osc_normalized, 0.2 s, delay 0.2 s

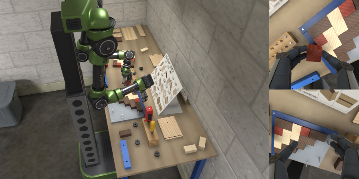R 321 -61 137, 1 8 -100, 40 -92 -7, 88, tips 0 -54 145, 12 52 147, -12 52 147. L 268 137 110, 6 0 -100, -65 -76 -4, 34, tips 0 26 145, 12 -25 146, -12 -25 146. Base. Camera 10 -1201 1345, 17 70 -69, 97 -23 0

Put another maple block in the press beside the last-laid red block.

[0.272, -0.228, 0.025, -0.145, -0.235, 0.278, 0.00, 0.000, 0.040, 0.000, 0.000, -0.040, 0.000, 0.000, -0.045, 0.004, -0.194, -0.160, -0.008, 0.007, 0.017, -0.302, 0.70, 0.000, 0.000, 0.000, 0.000, 0.000, 0.000, 0.000, 0.000, 0.000, 0.000, 0.000, 0.000]
